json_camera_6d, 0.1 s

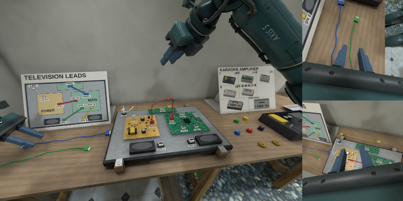R 62 -143 359, -40 30 87, 83 -29 48, 33. L -446 151 388, 71 56 43, 11 51 -85, 28. Base. Camera 411, 0 -86 -51
{"right": {"position": [0.062, -0.143, 0.359], "rotation": [-0.391, -0.911, 0.130, 0.827, -0.286, 0.484], "gripper": 0.033}, "left": {"position": [-0.446, 0.151, 0.388], "rotation": [0.697, -0.652, -0.296, 0.113, 0.509, -0.853], "gripper": 0.028}, "base": [0.000, 0.000, 0.000]}

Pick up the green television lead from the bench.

{"right": {"position": [0.062, -0.143, 0.359], "rotation": [-0.391, -0.911, 0.130, 0.827, -0.286, 0.484], "gripper": 0.033}, "left": {"position": [-0.447, 0.153, 0.388], "rotation": [0.698, -0.649, -0.301, 0.107, 0.510, -0.853], "gripper": 0.028}, "base": [0.000, 0.000, 0.000]}
